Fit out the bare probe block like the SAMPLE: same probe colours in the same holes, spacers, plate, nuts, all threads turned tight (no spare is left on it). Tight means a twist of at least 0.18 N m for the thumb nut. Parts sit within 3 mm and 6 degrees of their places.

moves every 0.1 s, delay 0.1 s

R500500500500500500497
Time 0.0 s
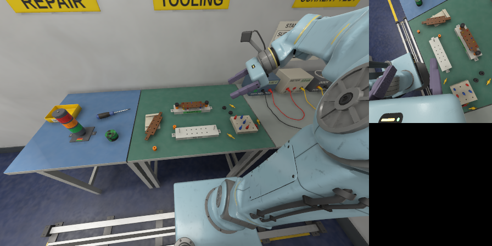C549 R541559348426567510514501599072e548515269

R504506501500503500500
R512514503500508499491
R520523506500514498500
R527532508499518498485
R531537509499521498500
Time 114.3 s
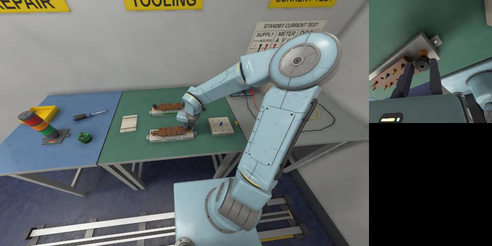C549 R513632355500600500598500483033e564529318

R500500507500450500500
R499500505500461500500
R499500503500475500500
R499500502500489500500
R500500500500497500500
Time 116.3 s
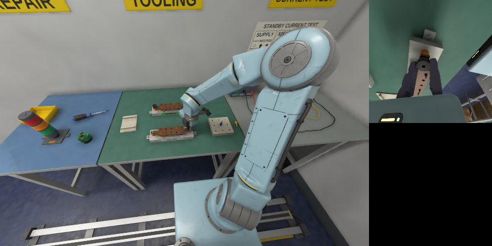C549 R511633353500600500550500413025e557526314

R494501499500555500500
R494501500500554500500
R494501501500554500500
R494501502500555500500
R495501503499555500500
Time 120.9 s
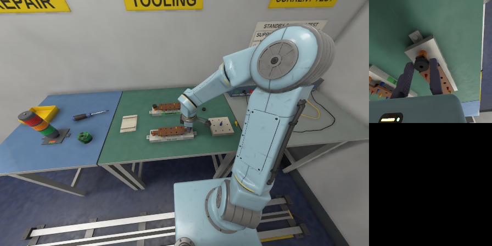C549 R510633352500600500509500400033e551524311

R507500502500445500500
R507500504500445500500
R506500505500445500500
R504500507500445500500
R503500507500445501500e524513516
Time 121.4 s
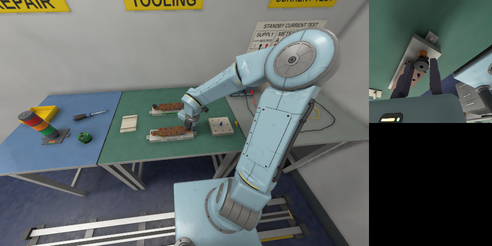C549 R513633353501600500586500448033e559527315

R502500507500446500500e524515517
R501500507500447500500e519515517
R499500507499450500500
R498500506500461500500
R498501504500473500500
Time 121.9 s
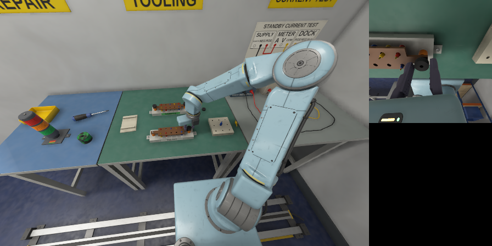C549 R513633357500600500588500547033e571535325

R499500501500488500500
R500500500500497500500
hold
hold
R499501499500501500490
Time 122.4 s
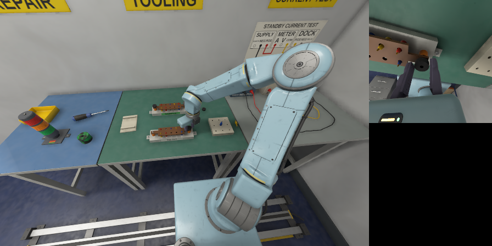C549 R512633358500600500582500557033e572536326

R498501498500503500500
R498500497500514500500
R501500497500528500500
R501500496500541500496
R500500494500550500500
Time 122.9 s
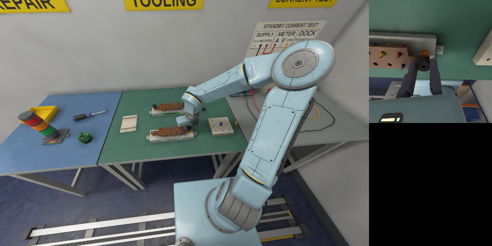C549 R512633356500600500595500530025e570534324

R499500494500554500500
R498500494500556500500
R497500495500555500500
R496500495500556500500
R495500496500555500500
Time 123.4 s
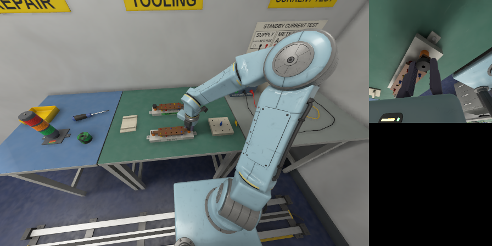C549 R512633354500600500575500434025e560528316

R494500497500555500500
R494500498499555500500
R494500499499556500500e485498495
R494500501500555499500e486499497
R494500502500555499500
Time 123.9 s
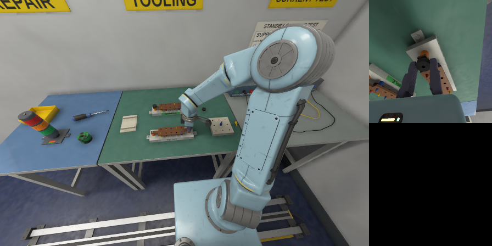C549 R509633352500600500481500402025e550524311

R495500503500555500500
R495500503500555500500
R496501504500556500500
R497501505500555500500
R498501505499556500500
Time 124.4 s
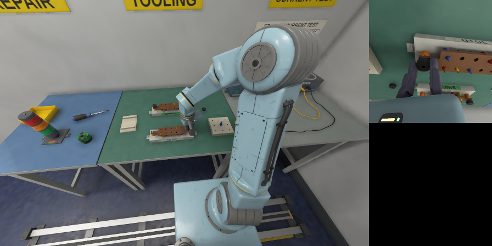C549 R506633355500600500406500467025e542524310

R500501505499555500500
R501501505500556500500
R502501505500555500500
R503501504500555500500
R504501503500556500500
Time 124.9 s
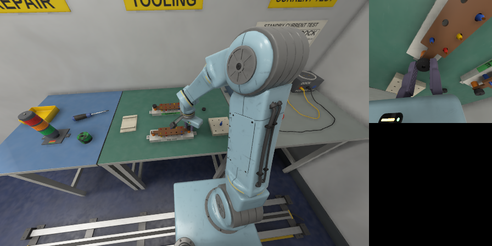C549 R507633358500600500424500565025e536524308

R504501502500555500500
R505501501499554500500e496500498
R505501500500556500500e496500498
R505501499500555500500
R504501498500544500500
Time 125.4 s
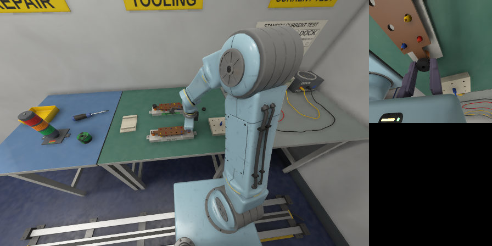C549 R510633359501600500517500598025e532523307

R502501498500532500510
R501501498500517500508
hold
hold
R500501499
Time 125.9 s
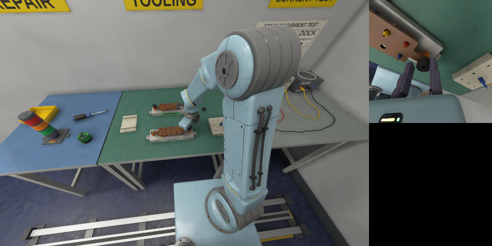C549 R511633358501600500555499584033e530523305

R500501500
R501501502499497500500
R499501503500485501500
R497500503500471501500
R495499501500458500500
R493500501500449500500
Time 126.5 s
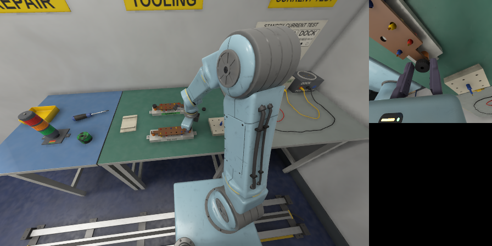C549 R510633359500600500528500596033e531523307

R493500500500445500500
R493500498500444500500
R494500496500445500500
R494500495500444500500
R495500495500445500500
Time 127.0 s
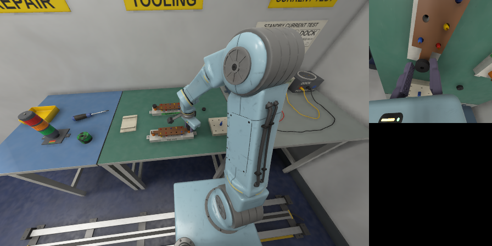C549 R507633358500600500432500573033e535524309

R497500493500445500500e511500503
R499500493500445500500e513500502
R500500493500445500500
R501500493500445500500
R502500493500444501500
